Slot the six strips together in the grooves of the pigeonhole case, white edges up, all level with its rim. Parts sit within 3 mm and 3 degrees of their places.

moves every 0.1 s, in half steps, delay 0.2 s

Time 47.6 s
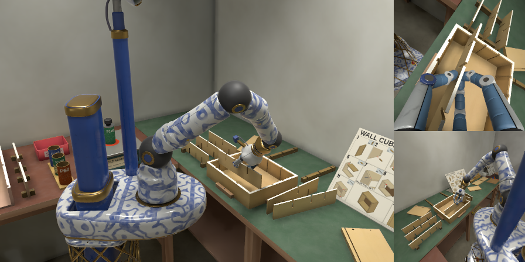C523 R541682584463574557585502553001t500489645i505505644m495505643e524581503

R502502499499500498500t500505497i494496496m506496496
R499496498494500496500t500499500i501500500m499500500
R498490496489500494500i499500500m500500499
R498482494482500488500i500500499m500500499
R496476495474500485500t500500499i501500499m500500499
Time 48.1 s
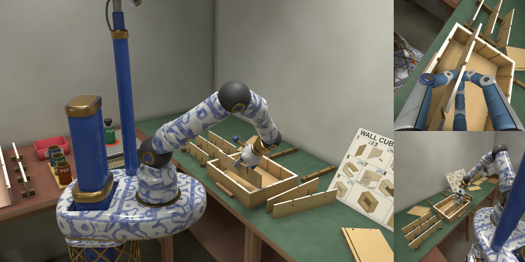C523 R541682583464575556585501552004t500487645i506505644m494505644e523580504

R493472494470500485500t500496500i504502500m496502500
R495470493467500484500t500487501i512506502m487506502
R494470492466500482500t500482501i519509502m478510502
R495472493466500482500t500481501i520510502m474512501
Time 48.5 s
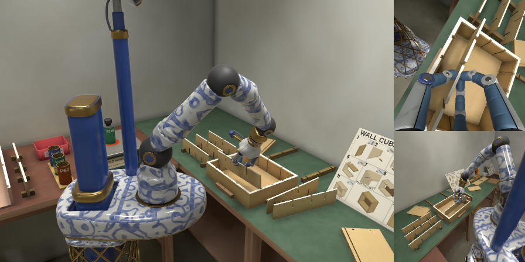C523 R540678582472586542585502552008t500486645i508507644m492507644e514570513

R494474492464500483500t500482501i519510501m480510501
R494478487464498483500t500482500i517510500m485508500
R491490478469498483500t500482500i517509500m487508501
R490500472474498485500t500489500i512507500
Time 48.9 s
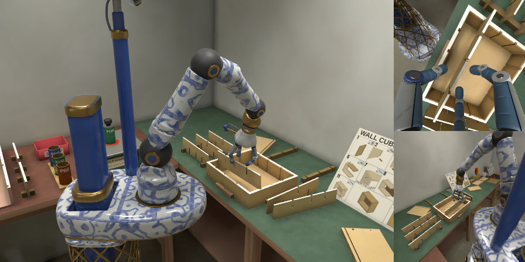C523 R540672579484597519586504551057t500463647i529517647m467519646e502561525

R494510476482500488500i507504500
R496518485489500494500
R497522493
R499524498
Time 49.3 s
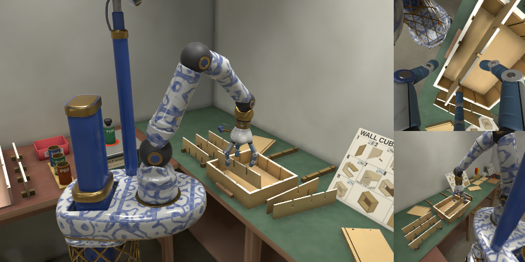C523 R538672574495600500586504551090t500447647i545526647m454526647e496558530

R500528500
R500534500
R500536500500500500500
R498536501
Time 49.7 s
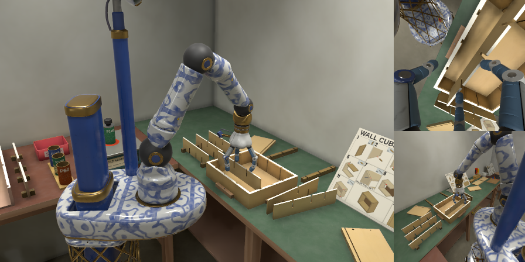C523 R538677573496600498586504551092t500447647i546527647m453527647e498559531

R498536501
R500534500i501499501
R499528498
R499522498i502498501
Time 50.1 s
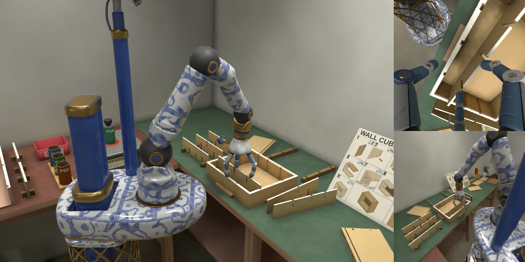C523 R538684573496600498586504551092t500447647i546528646m453527647e503562533

R500516500
R498514501i501499500
hold
hold
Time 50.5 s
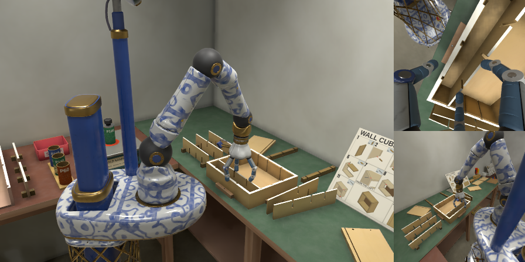C523 R538688573497600499586503551092t500446647i547527647m454527646e505563534

R497494499
R499472498t500502500i497498501m503498501
R509440496502506504500t500508500i492496500m508495500
R518422490504514505500t500512500i490495500m510494500
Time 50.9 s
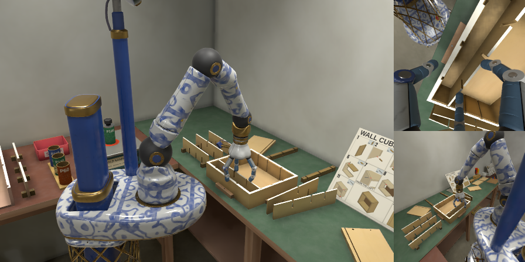C523 R538688573497600498586503551092t500446647i547527647m453527646e504563534

R530440483509524505500t500512500i490495500m510494500
R540470476513532505500t500512500i489494500m510494500
R545490472515536504500t500513500i489494500m511494500
R545498472515538504500t500513500i489494500m511494500
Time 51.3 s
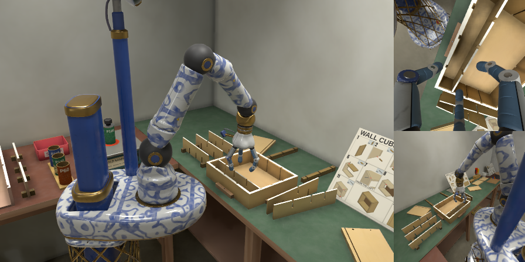C523 R541675571495600502590504543070t500458647i538522647m463522647e498559529

R545502472514536503500t500512500i489494500m511494500
R545502474516536502500t500506500i495497500m505497500
R543502473517536499500t500504500i495497500m505497500
R543502473517536499500t500504498i496497498m504497498
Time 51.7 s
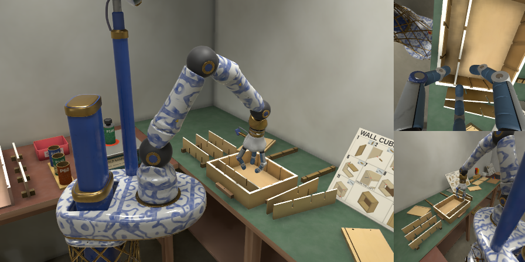C523 R551674566494599514598503517040t500474647i525515647m475514647e501560524

R543502473514536498500t500507497i491495496m509495496
R541502474514536496500t500499500i499499500m501500500e506506469
R541502474515536496500t500497501
R541502474515538496500m497502502
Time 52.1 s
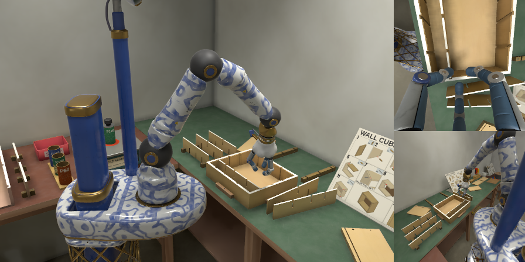C523 R560674561500596527600503491026t500480645i519511645m482510645e503562519

R542502476515536494500
R542502476514536492500
R541502474514536492500
R541502474513536490500
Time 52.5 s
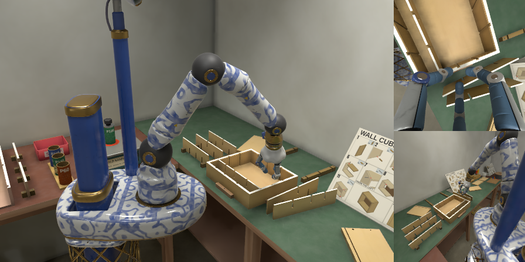C523 R569675556511593536594502465029t500477646i520511647m481511646e505563513

R542500476513536490500
R540500476511536489500
R540502476511536489500
R540502476510536487500
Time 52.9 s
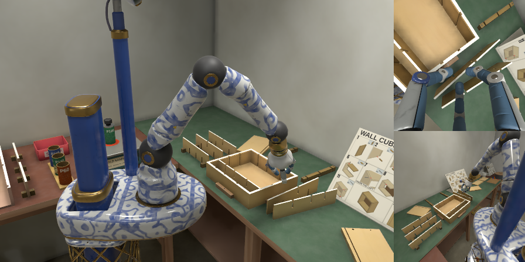C523 R579675550527588540581501442029t500477646i520511647m481512647e505564508

R542502476510536487500
R542502476509536485500
R540502476507536486500
R538504477507536486500
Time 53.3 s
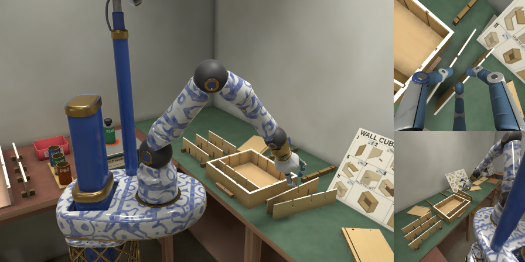C523 R588675545544582536563500422029t500477646i520511647m481512647e506566503

R535518481505530487500
R528532484504524489500
R517534493501514493500
R506528498501506497500
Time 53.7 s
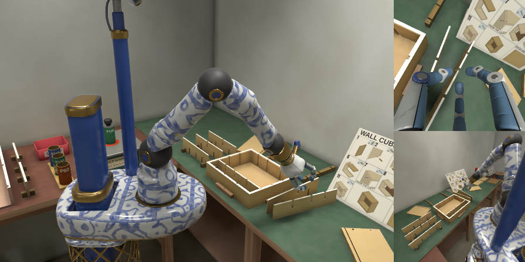C523 R597677540560575527542500409030t500477646i520511647m481512647e510571496

R500516500
R500506500
hold
hold
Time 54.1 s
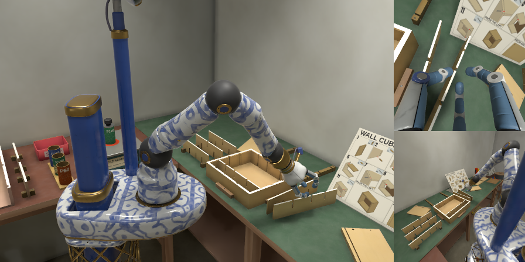C523 R599683539563573524536500407030t500477646i520511647m481512647e514577491

R500500500
hold
R500504500
R500518500
R499534498
R499546498
